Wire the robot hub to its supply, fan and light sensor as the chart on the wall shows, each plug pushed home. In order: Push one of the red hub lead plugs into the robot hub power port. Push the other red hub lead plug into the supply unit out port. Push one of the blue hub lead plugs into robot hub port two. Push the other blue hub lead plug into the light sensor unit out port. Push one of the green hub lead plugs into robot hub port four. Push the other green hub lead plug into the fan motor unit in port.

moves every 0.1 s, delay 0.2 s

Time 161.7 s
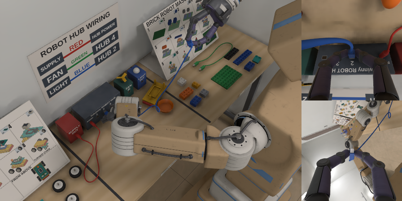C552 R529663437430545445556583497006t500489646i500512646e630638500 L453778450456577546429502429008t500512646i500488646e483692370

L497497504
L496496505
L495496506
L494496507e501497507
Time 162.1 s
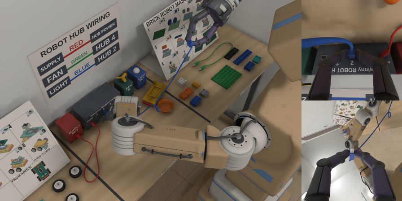C552 R529663437430545445556583497006t500489646i500512646e630638500 L452778451456577546429502429008t500512645i500488646e483693371

L494496507
hold
hold
hold
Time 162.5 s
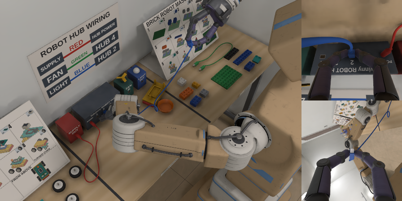C552 R529663437430545445556583497006t500489646i500512646e630638500 L451778452456578546429502430008t500512645i500488646e483692373

L499496502
L500496501
L502496499
L503496499
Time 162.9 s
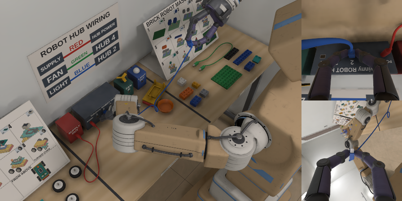C552 R529663437430545445556583497006t500489646i500512646e630638500 L451778452456577546429502429008t500512645i500488646e483692372

hold
L502497499
L502497499
hold
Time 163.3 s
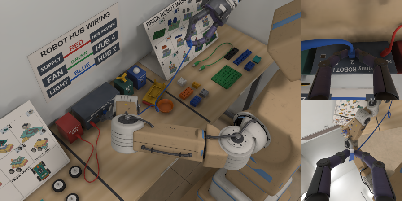C552 R529663437430545445556583497006t500489646i500512646e631638500 L452777451456577546429502429008t500513646i500488646e483692372

hold
L502497499
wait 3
Lt500487494i500519491
Lt500499500i500501500
Lt500502500i500498500
Lt500504500i500496500
Lt500510499i500491499
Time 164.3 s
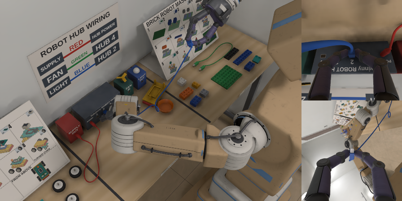C552 R529663437430545445556583497006t500489646i500512646e631638500 L452777451456577546429502429011t500514646i500486647e483692371

Lt500511500i500489500
Lt500507500i500493500
hold
hold
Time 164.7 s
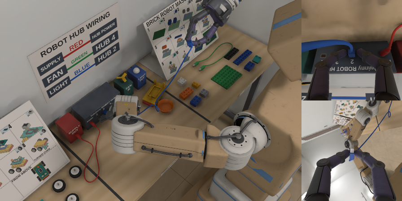C552 R529663437430545445556583497006t500489646i500512646e631638500 L452777451456577546429502429032t500525646i500476646e483692371

hold
L502494499
L504487497
R502499500 L505480495
R502501499 L507475492
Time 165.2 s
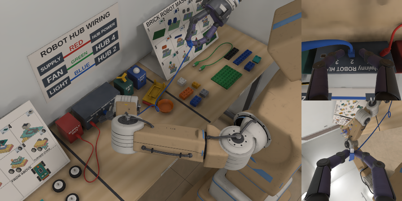C552 R529663437430545445556583497006t500489646i500512646e631638500 L452776451456577546429502429032t500525646i500476646e483691370

R502507498500501500500 L507471491500501500500
R502515496500502499500 L508469491499502498500
R502523494499502499500e494504502 L509470489498502497500
R502530493499503498500 L510471489498502497500
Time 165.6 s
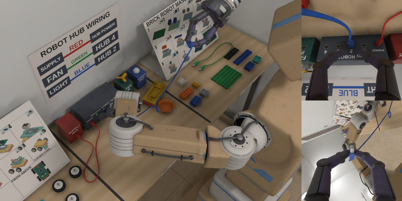C552 R529666437429546446556583496006t500489646i500512646e630639500 L454766447456577547429502430032t500525646i500476646e482684364

R502535492498503498500 L510470489499503497500
R501536491498503498500 L510471488498504496500e502483487
R501536491498503498500 L512469488498504495500e503481488
R502536493499504497500 L515469489497505494500
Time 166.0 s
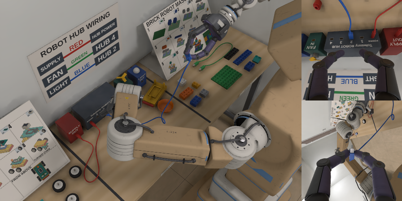C552 R529679434429546448558581492006t500489646i500512646e626642502 L458754443461579547426504433032t500525646i500476646e482678357

R503537495498504497500 L519469491496508491500
R503537496497505496500 L524468493495511487500
R503537498497506496500e485515500 L527468494495514485500
R503538498497507496500e485515499 L530466494495516483500
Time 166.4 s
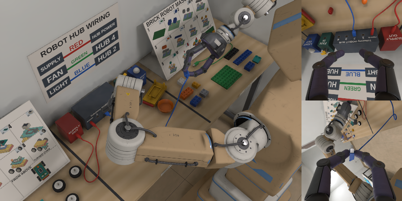C552 R529695431428548450561578487006t500489646i500512646e620648503 L464742438474585547421509440032t500525646i500476646e484671352

R503536499497507496500 L531468495495516483500
R504535501497506496500 L533470497495516483500
R505534506497506496500 L536474502496516483500
R507531512497506496500 L539480508497515483500
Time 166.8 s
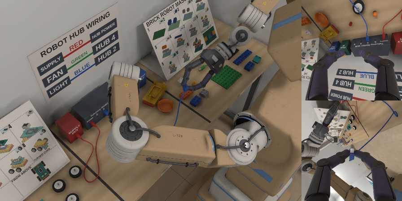C552 R529711430426550455564573477006t500489646i500512646e614656503 L477729435504590543413525457032t500525646i500476646e485664353

R508526519497507496500 L542488513498515483500
R510522524497506497500e509516516 L545494518498515483500e502498531
R511520527497506497500e513515517 L546498521499514484500e502501533
R511520529497506497500e515517518 L547500522499514484500
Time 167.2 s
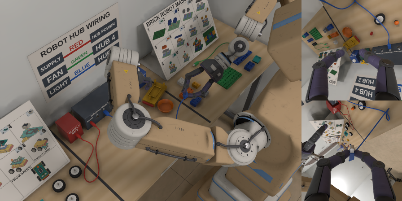C552 R532724437425553459566568468006t500489646i500512646e614664508 L493722439534587535414544474032t500525646i500476646e486662362

R510520527497506496500e515516516 L546501520500514483500
R509518525497506496500e514516514 L544502519500514482500
R508514519497505497500e512513511 L539505515501510486500
R506508513e510508508 L534510510501505493500
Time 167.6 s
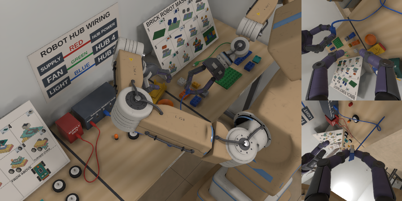C552 R536733448425554463566563459006t500489646i500512646e621670515 L513723447559577523423563490032t500525646i500476646e488665376

R504504507 L527513505
L519513502
L511509500
hold
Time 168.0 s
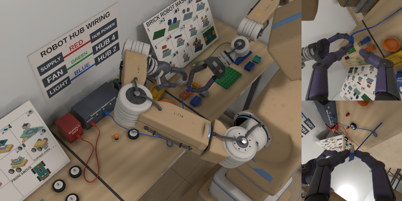C552 R538737454424555464565561456006t500489646i500512646e624672517 L526727451568571519428570495032t500525646i500476646e487672380

L502500499
hold
hold
hold
